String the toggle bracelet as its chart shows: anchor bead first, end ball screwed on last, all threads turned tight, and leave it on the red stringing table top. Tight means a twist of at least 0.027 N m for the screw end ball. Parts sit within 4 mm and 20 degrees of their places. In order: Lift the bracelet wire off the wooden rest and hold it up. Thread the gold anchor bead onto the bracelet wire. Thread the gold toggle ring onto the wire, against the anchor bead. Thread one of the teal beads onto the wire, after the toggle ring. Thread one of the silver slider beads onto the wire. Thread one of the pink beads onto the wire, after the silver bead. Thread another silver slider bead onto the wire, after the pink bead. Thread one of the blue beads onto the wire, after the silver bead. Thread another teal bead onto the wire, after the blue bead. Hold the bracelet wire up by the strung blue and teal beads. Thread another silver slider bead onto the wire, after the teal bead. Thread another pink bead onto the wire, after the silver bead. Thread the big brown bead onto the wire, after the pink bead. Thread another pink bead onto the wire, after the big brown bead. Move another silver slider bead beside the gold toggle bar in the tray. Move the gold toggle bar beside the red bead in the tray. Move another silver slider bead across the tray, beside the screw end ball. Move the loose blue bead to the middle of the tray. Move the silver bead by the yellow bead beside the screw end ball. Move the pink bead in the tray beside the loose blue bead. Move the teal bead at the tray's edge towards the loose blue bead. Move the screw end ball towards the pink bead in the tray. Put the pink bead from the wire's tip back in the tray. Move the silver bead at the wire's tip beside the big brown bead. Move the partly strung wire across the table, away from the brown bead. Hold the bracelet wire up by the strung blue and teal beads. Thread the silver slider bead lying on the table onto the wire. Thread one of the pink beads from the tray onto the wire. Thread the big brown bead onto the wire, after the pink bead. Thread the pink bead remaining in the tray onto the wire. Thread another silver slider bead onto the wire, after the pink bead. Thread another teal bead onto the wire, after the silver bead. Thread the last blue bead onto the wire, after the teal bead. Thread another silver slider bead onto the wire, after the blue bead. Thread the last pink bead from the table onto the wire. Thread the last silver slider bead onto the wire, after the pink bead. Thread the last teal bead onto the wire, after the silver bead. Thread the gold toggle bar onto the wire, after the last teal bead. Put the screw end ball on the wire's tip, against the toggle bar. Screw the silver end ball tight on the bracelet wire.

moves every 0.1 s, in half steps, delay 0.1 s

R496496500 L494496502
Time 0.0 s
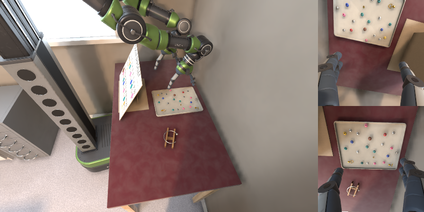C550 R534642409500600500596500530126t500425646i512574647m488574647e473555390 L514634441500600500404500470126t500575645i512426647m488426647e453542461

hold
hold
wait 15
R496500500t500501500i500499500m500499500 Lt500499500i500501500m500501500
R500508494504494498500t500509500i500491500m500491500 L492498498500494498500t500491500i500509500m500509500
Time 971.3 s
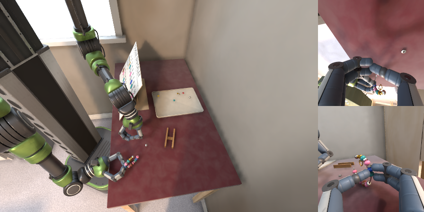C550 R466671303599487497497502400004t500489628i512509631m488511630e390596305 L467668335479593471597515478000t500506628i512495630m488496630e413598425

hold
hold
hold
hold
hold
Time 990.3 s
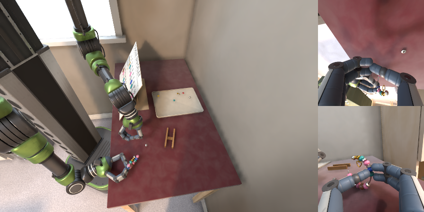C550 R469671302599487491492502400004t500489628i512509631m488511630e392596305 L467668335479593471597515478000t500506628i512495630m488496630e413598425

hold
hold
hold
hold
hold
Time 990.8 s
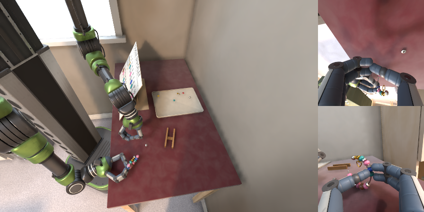C550 R469671302599487491492502400004t500489628i512509631m488511630e392596305 L467668335479593471597515478000t500506628i512495630m488496630e413598425

hold
hold
hold
hold
hold
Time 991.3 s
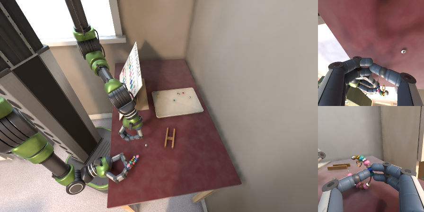C550 R469671302599487491492502400004t500489628i512509631m488511630e392596305 L467668335479593471597515478000t500506628i512495630m488496630e413598425

hold
hold
hold
hold
hold
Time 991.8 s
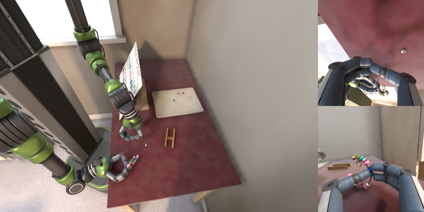C550 R469671302599487491492502400004t500489628i512509631m488511630e392596305 L467668335479593471597515478000t500506628i512495630m488496630e413598425

hold
hold
hold
hold
hold
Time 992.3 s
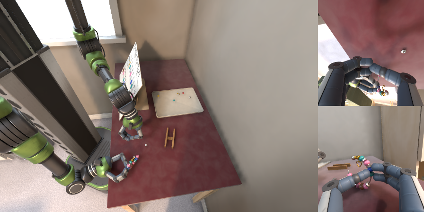C550 R469671302599487491492502400004t500489628i512509631m488511630e392596305 L467668335479593471597515478000t500506628i512495630m488496630e413598425

hold
hold
hold
hold
hold
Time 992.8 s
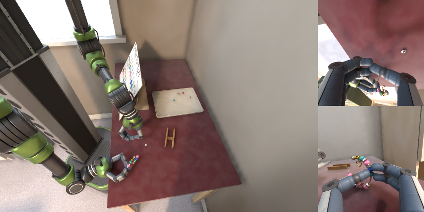C550 R469671302599487491492502400004t500489628i512509631m488511630e392596305 L467668335479593471597515478000t500506628i512495630m488496630e413598425

hold
hold
hold
hold
hold
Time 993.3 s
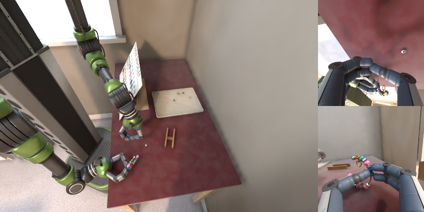C550 R469671302599487491492502400004t500489628i512509631m488511630e392596305 L467668335479593471597515478000t500506628i512495630m488496630e413598425

hold
hold
hold
L503496495503508497500
L514492486506516495500
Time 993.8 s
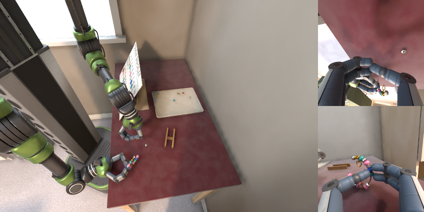C550 R469671302599487491492502400004t500489628i512509631m488511630e392596305 L467668335479593471597515478000t500506628i512495630m488496630e413598425

L538490462511528491500
L561488438515538490500
L575490414518544488500
L576492406520546487500
L555498418516540487500
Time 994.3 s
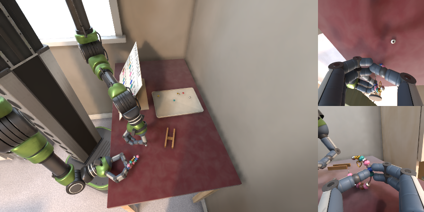C550 R469671302599487491492502400004t500489628i512509631m488511630e392596305 L474667328480596481592512463000t500506628i512495630m488496630e420598414

L531500437512532490500
L510500464508520494500
hold
L499498496
hold
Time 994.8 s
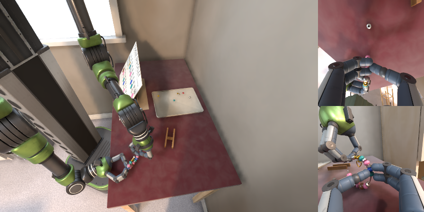C550 R469671301599487491492502400004t500489628i512509631m488511630e392596305 L481667316483598494584511446000t500506628i512495630m488496630e429595400

hold
hold
hold
hold
R498498501
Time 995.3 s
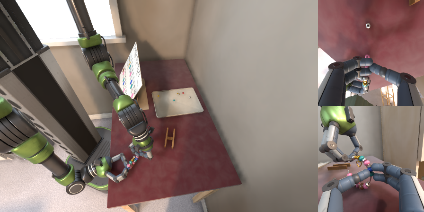C550 R469671301599487491492502400004t500489628i512509631m488511630e392596305 L481667316483598494583511446000t500506628i512495630m488496630e429595400

hold
hold
hold
hold
hold
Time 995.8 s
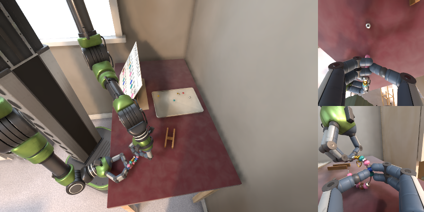C550 R469671301599487491492502400004t500489628i512509631m488511630e392596305 L481667316483598494583511446000t500506628i512495630m488496630e429595400

hold
hold
hold
hold
L497498500
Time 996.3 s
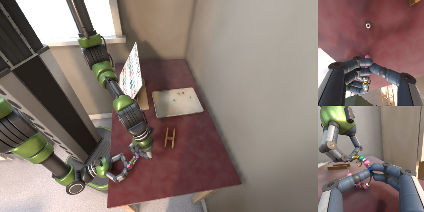C550 R469671301599487491492502400004t500489628i512509631m488511630e392596305 L481667316483598494583511446000t500506628i512495630m488496630e429595400

L496498498
L496498495
L496498495
L496496495
hold
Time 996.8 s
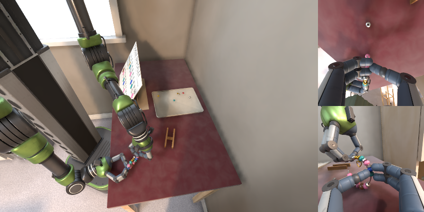C550 R469671301599487491492502400004t500489628i512509631m488511630e392596305 L481667315483598494583511446000t500506628i512495630m488496630e429595400

L496496498
L496498498
hold
hold
hold
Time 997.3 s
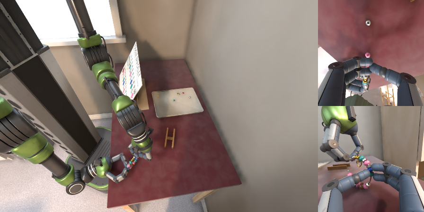C550 R469671301599487491492502400004t500489628i512509631m488511630e392596305 L480667314483598494583511446000t500506628i512495630m488496630e429595399

hold
hold
hold
hold
hold
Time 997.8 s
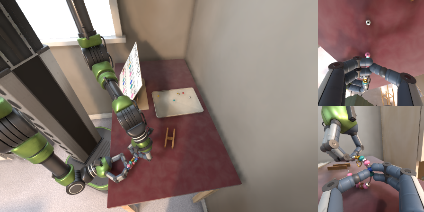C550 R469671301599487491492502400004t500489628i512509631m488511630e392596305 L480667314483598494583511446000t500506628i512495630m488496630e429595399

hold
hold
hold
hold
hold
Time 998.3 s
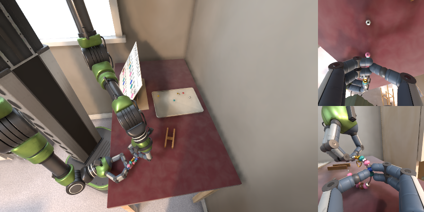C550 R469671301599487491492502400004t500489628i512509631m488511630e392596305 L480667314483598494583511446000t500506628i512495630m488496630e429595399

hold
hold
hold
hold
hold
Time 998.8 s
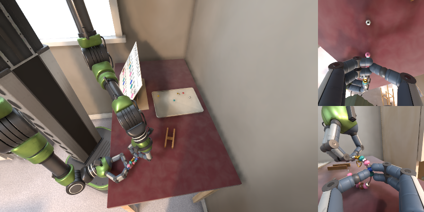C550 R469671301599487491492502400004t500489628i512509631m488511630e392596305 L480667314483598494583511446000t500506628i512495630m488496630e429595399

hold
hold
hold
hold
hold
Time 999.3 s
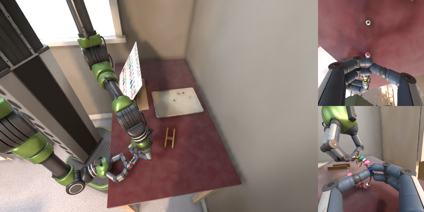C550 R469671301599487491492502400004t500489628i512509631m488511630e392596305 L480667314483598494583511446000t500506628i512495630m488496630e429595399

hold
hold
hold
hold
hold
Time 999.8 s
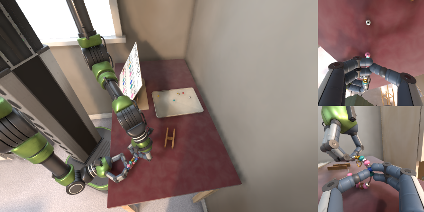C550 R469671301599487491492502400004t500489628i512509631m488511630e392596305 L480667314483598494583511446000t500506628i512495630m488496630e429595399

hold
hold
hold
hold
hold
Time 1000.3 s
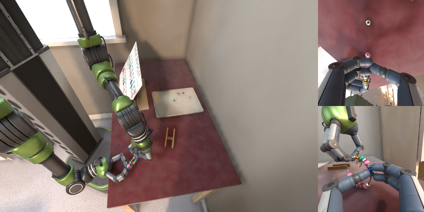C550 R469671301599487491492502400004t500489628i512509631m488511630e392596305 L480667314483598494583511446000t500506628i512495630m488496630e429595399

hold
hold
hold
hold
hold
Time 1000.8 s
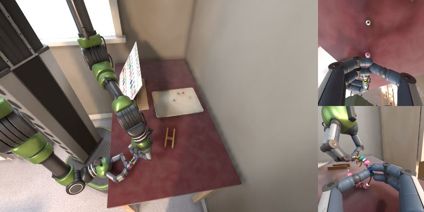C550 R469671301599487491492502400004t500489628i512509631m488511630e392596305 L480667314483598494583511446000t500506628i512495630m488496630e429595399

hold
hold
hold
hold
hold
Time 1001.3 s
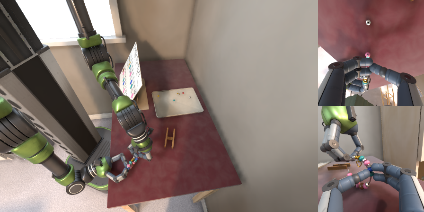C550 R469671301599487491492502400004t500489628i512509631m488511630e392596305 L480667314483598494583511446000t500506628i512495630m488496630e429595399

hold
hold
hold
hold
hold
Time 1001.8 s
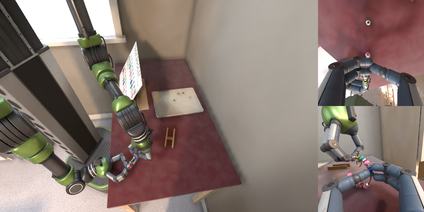C550 R469671301599487491492502400004t500489628i512509631m488511630e392596305 L480667314483598494583511446000t500506628i512495630m488496630e429595399

hold
hold
hold
hold
hold
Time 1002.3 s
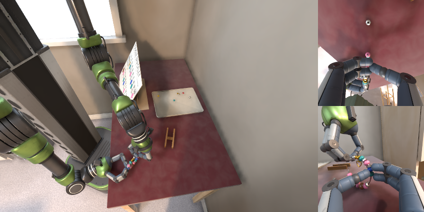C550 R469671301599487491492502400004t500489628i512509631m488511630e392596305 L480667314483598494583511446000t500506628i512495630m488496630e429595399

hold
hold
hold
hold
hold
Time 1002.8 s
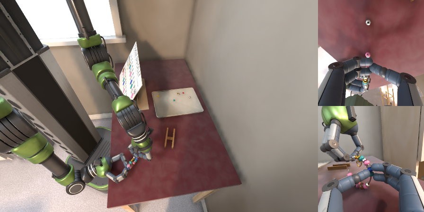C550 R469671301599487491492502400004t500489628i512509631m488511630e392596305 L480667314483598494583511446000t500506628i512495630m488496630e429595399

hold
hold
hold
hold
hold
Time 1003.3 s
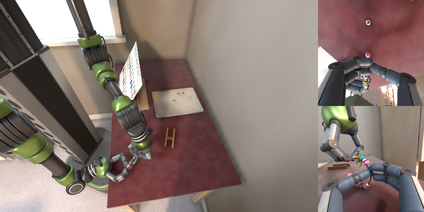C550 R469671301599487491492502400004t500489628i512509631m488511630e392596305 L480667314483598494583511446000t500506628i512495630m488496630e429595399

R500498503 L500498503
R501498504
R502498506 L502498506
R503498507 L501498507
R502498509 L502498509
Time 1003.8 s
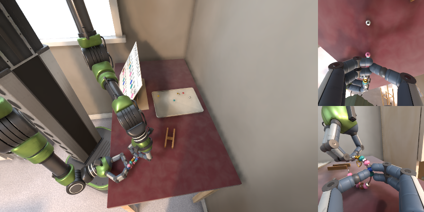C550 R469671302599487491492502400004t500489628i512509631m488511630e392596305 L480667314483598494583511446000t500506628i512495630m488496630e429595399

R503498510 L502498509
L503498507
R502498506 L502500506
hold
hold
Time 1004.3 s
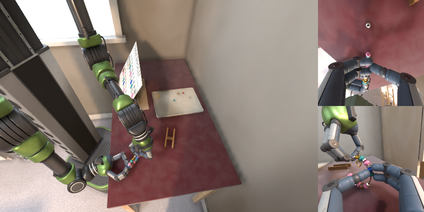C550 R470671303599487491492502400004t500489628i512509631m488511630e392596306 L481667316483598494583511446000t500506628i512495630m488496630e429595400

hold
hold
hold
R500498503
R501498504
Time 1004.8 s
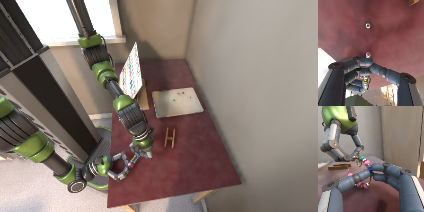C550 R470671303599487491492502400004t500489628i512509631m488511630e392596306 L481667316483598494583511446000t500506628i512495630m488496630e429595400

hold
hold
hold
hold
hold
